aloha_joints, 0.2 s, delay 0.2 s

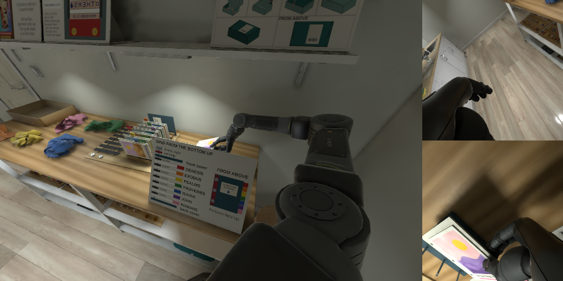R joints 69 83 -84 88 112 -55 135, 460 -456 117, 67 61 -41, -35 -22 -91, 0, tips 16 39 124, 24 54 125, 7 54 126, -10 43 56, -22 42 51. L joints 101 94 -61 141 83 -106 70, 277 380 343, 0 0 -100, -87 -50 0, 96, tips 15 12 123, 21 -106 124, 4 -106 125, -13 -107 122, -28 -104 102. Torso joints 374. Base. Head -43 39. Camera 53 -60 618, 57 -53 -62, -68 -73 0
[1.757, 1.633, -1.068, 2.457, 1.457, -1.845, 1.230, 1.00, 0.015, 0.012, 0.123, 0.021, -0.106, 0.124, 0.004, -0.106, 0.125, -0.013, -0.107, 0.122, -0.028, -0.104, 0.102, 1.200, 1.455, -1.475, 1.538, 1.953, -0.952, 2.354, 0.00, 0.016, 0.039, 0.124, 0.024, 0.054, 0.125, 0.007, 0.054, 0.126, -0.010, 0.043, 0.056, -0.022, 0.042, 0.051, 0.374, 0.000, 0.000, 0.000, -0.753, 0.673]

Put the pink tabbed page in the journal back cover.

[1.757, 1.633, -1.068, 2.457, 1.457, -1.845, 1.230, 1.00, 0.015, 0.012, 0.123, 0.021, -0.106, 0.124, 0.004, -0.106, 0.125, -0.013, -0.107, 0.122, -0.028, -0.104, 0.102, 1.099, 1.430, -1.474, 1.527, 2.154, -0.713, 2.136, 0.00, 0.018, 0.059, 0.116, 0.022, 0.044, 0.121, 0.006, 0.045, 0.121, -0.011, 0.044, 0.055, -0.021, 0.042, 0.051, 0.374, 0.000, 0.000, 0.000, -0.751, 0.672]
